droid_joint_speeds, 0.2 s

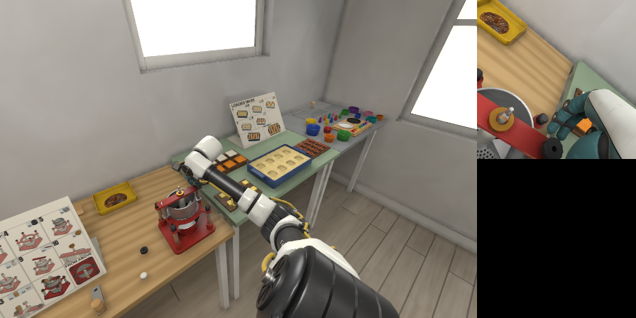R joints 19 47 93 34 -77 21, 500 -523 216, -1 -1 -100, 94 -34 -1, 32, tips 15 23 124, 24 70 125, 7 70 126, -10 40 65, -21 40 59. Torso joints 445. Base. Camera 37 -82 746, 43 -71 -56, -86 -52 0

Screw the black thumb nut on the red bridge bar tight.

[0.10, 0.34, -0.33, 1.38, 0.25, -1.81, 0.76, 0.000, 0.000, 0.000, 0.000, -0.010, 0.000, 0.000, -0.011, 0.000, 0.000, 0.000, 0.000, 0.000, 0.000, 0.000, 0.000, 0.000, 0.000, 0.00]
